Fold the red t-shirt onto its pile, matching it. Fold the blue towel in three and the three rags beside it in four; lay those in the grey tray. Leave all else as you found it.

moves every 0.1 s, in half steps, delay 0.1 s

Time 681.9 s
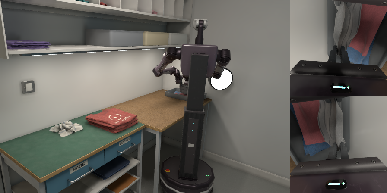C516 R636646861540573555543432559010e679590772 L613646878541573555457568441011e534592782

R501452510515500490500 L499452510515500490500
R501450506513500490500 L499450506513500490500
R497448505513500490500 L497448505513500490500
R497448505513500490500 L495448505513500492500
R494448503511500492500 L495448505513500492500
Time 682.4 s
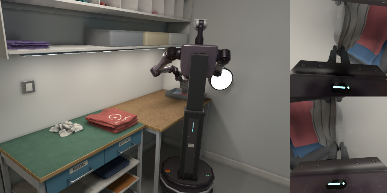C516 R636632864547561564536421549010e680585776 L613633881547561563464579451011e528591780

R495448505511500492500 L497448505513500492500
R496454503511500492500 L496454503511500492500
R498460502509500495500 L496460503509500493500
R500472500507500495500 L498470500505500495500
R500480500 L500480500504500497500
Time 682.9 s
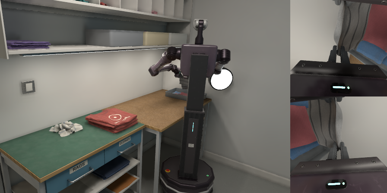C516 R634620866551552569531414541010e680581779 L611621882551551569470586459011e524590778

hold
L502496498
hold
hold
hold
